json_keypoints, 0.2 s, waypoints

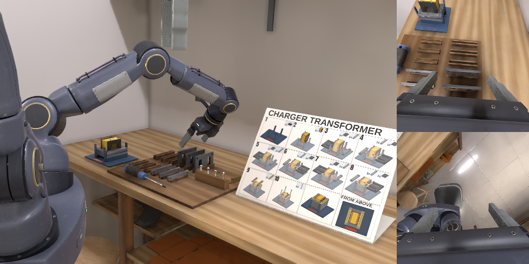R 346 -280 481, 0 0 -100, 0 -100 0, 110. L 534 457 111, -38 52 -77, 81 59 -1, 110. Base. Camera 260 -889 493, 20 95 -25, 98 -20 3
{"right": {"points": [346.7, -279.7, 601.4, 346.5, -214.6, 481.4, 346.5, -344.6, 481.3]}, "left": {"points": [580.2, 394.6, 202.8, 587.1, 495.0, 110.5, 481.9, 418.6, 111.3]}, "base": [0.0, 0.0, 0.000]}

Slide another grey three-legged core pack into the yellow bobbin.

{"right": {"points": [346.5, -279.7, 601.4, 346.4, -214.6, 481.5, 346.4, -344.6, 481.4]}, "left": {"points": [575.9, 401.4, 192.1, 583.0, 501.7, 99.8, 477.6, 425.6, 100.6]}}
